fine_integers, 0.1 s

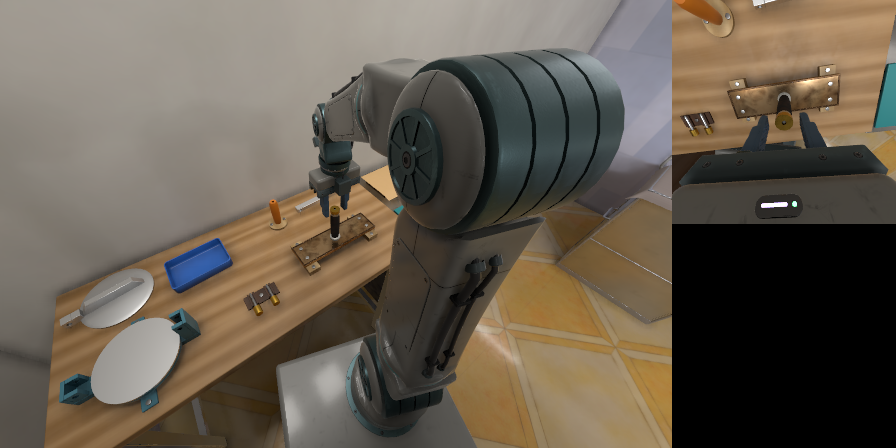R 433 -2 146, -1 0 -100, 25 -97 0, 44. Camera -1 127 580, 65 -20 -74, -29 -96 0
43284,-249,14599,-31127,-3931,91,4401

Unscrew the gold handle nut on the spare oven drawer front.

43272,-245,14397,-31128,-3922,96,401
